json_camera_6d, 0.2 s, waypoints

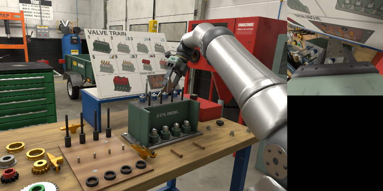R 112 -43 946, -42 90 -6, 55 31 77, 58. Base. Camera 366, 4 -97 -26
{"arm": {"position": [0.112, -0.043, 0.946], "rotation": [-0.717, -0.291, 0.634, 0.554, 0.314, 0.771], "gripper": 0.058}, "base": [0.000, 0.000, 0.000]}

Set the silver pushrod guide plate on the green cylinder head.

{"arm": {"position": [0.111, -0.045, 0.945], "rotation": [-0.722, -0.286, 0.630, 0.546, 0.323, 0.773], "gripper": 0.048}, "base": [0.000, 0.000, 0.000]}
